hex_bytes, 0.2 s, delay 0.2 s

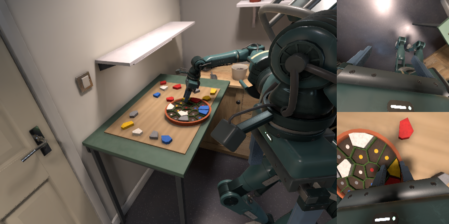R 43 579 995, -35 94 0, 0 0 100, 38. L 129 279 190, 0 100 0, -6 0 100, 110. Base. Camera 626, -5 55 83, 100 10 0

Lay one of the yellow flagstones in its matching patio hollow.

78B86C7608017CE81EA71800800800800800800000800800800
